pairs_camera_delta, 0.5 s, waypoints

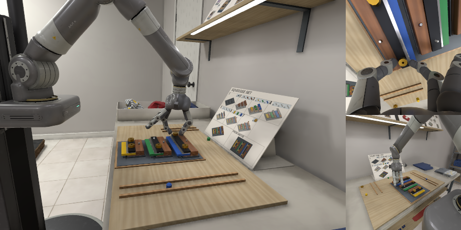R 12 72 861, -9 97 24, -98 -12 14, 30, tips 0 -28 176, 30 124 157, 0 25 178, -30 124 157. Base. Camera 341, 4 -97 -23

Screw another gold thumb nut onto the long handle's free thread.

position x=+0 y=+0 z=+0 rotation rx=+0.7 ry=-18.8 rz=-4.5 grip=-1 thumb thumb_x=+0 thumb_y=-1 thumb_z=+1 index index_x=+0 index_y=+0 index_z=+0 middle middle_x=+0 middle_y=-1 middle_z=+0 ring ring_x=+0 ring_y=+0 ring_z=+0 | base forward=+0 left=+0 turn_left=+0.0
